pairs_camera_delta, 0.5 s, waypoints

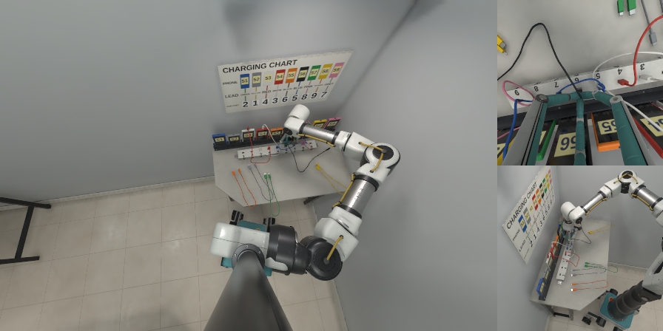R 230 -134 1121, 0 33 95, -84 -52 18, 0, tips 0 -4 200, 4 4 200, -7 4 198. Base. Camera 1079, 0 -36 -93

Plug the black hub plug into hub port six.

position x=+3 y=+2 z=+3 rotation rx=-0.1 ry=+0.0 rz=+0.0 grip=+16 thumb thumb_x=+0 thumb_y=+16 thumb_z=-6 index index_x=-22 index_y=-15 index_z=-11 middle middle_x=+15 middle_y=-9 middle_z=-6 | base forward=+0 left=+0 turn_left=+0.0
